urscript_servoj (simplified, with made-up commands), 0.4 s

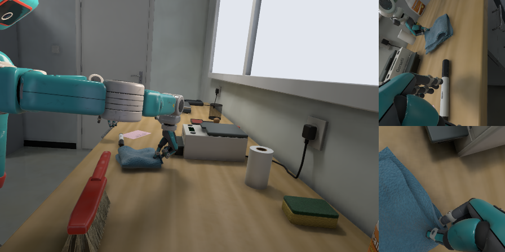R joints 92 41 -94 62 91 -84 51, 408 -205 32, -53 31 -79, 69 -39 -62, 0, tips 11 25 83, 11 36 83, 4 29 43, -7 26 38, -14 26 34. L joints 85 32 -73 52 111 -79 -69, 440 125 63, 0 0 -100, -9 100 0, 63, tips 10 8 81, 14 -68 82, 3 -70 83, -9 -70 81, -18 -67 68. Torso joints 325. Camera -61 -677 287, 77 60 -22, 63 -77 9
right: servoj([1.6105, 0.7129, -1.6370, 1.0785, 1.5950, -1.4614, 0.8820])
right: rq_move(255)
right: set_thumb([0.011, 0.025, 0.083])
right: set_index([0.011, 0.036, 0.083])
right: set_middle([0.004, 0.029, 0.043])
right: set_ring([-0.007, 0.026, 0.038])
right: set_little([-0.014, 0.026, 0.034])
left: servoj([1.4887, 0.5558, -1.2807, 0.9052, 1.9316, -1.3712, -1.2084])
left: rq_move(0)
left: set_thumb([0.010, 0.008, 0.081])
left: set_index([0.014, -0.068, 0.082])
left: set_middle([0.003, -0.070, 0.083])
left: set_ring([-0.009, -0.070, 0.081])
left: set_little([-0.018, -0.067, 0.068])
set_torso([0.325])

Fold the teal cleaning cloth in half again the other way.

right: servoj([1.6082, 0.7060, -1.6362, 1.0611, 1.5949, -1.4605, 0.8716])
right: rq_move(253)
right: set_thumb([0.012, 0.045, 0.074])
right: set_index([0.014, 0.016, 0.074])
right: set_ring([-0.007, 0.028, 0.037])
right: set_little([-0.014, 0.027, 0.034])
left: set_thumb([0.010, 0.007, 0.081])
left: set_index([0.014, -0.070, 0.082])
left: set_ring([-0.008, -0.070, 0.080])
